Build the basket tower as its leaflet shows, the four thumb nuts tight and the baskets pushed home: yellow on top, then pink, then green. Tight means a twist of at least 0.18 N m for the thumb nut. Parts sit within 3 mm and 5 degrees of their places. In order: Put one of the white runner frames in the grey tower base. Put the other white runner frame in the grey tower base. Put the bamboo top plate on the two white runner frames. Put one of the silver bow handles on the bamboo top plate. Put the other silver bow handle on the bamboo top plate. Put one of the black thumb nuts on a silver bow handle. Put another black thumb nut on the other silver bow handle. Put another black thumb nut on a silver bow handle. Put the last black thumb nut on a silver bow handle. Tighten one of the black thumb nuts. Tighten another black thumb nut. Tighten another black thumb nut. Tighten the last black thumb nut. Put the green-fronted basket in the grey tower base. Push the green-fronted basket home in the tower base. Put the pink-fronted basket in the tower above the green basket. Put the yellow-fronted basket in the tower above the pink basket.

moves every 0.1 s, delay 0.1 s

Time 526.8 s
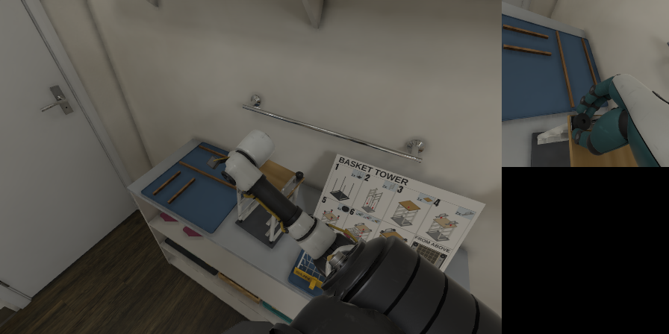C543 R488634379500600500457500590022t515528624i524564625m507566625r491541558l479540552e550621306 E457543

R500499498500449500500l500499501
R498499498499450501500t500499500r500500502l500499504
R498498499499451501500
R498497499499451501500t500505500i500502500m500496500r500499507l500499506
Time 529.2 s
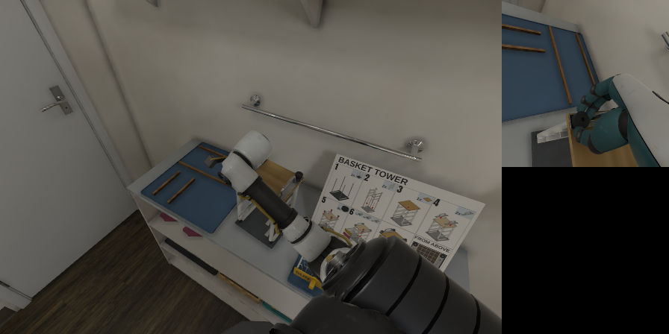C543 R488634379500600500471500596017t514532624i523565625m507563625r490542556l478542551e543625304 E457543

Rt502506498i500498499m500498499r500499500
R498498500500499500500t499500500i500501500m500501500
R498498500500486500500t500497500i500502500m501502500
R498498500500466500500t500497500i500503500m500503500
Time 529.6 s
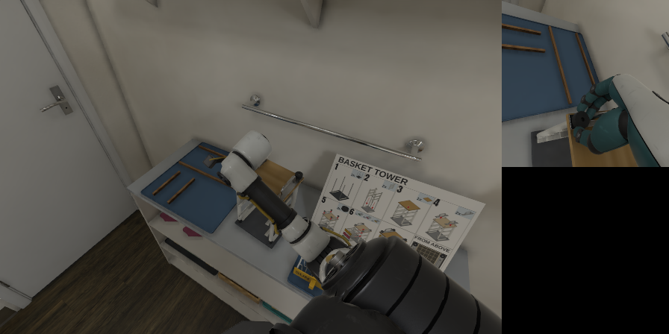C543 R488634379500600500471500596019t514531624i523566625m506563625r490542556l478542551e543625304 E457543

R499499499500452499500i500501500
R500499499500449500500i500499500
R500498499500449501500i500498500
R499498500499450501500
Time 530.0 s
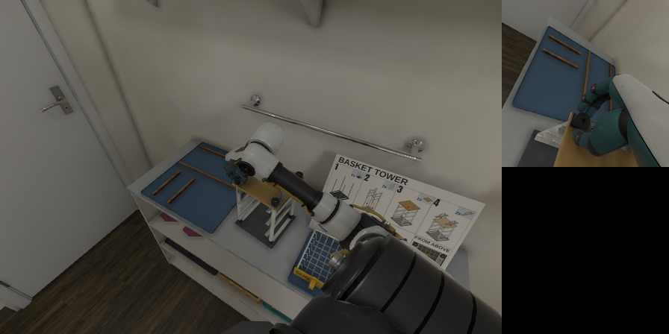C543 R487634379501600500423501564024t514528624i523567625m506566625r490542556l478542551e562611313 E457543

R498498500500451501500t501502501i500499501m500497501r500498509l501497508
R498498499500451501500t501504501i500502501m500496501r500498510l501497509
R499498499500449500500m500496500
R499497499499460501500t501504499i500499500m500499499l500500502
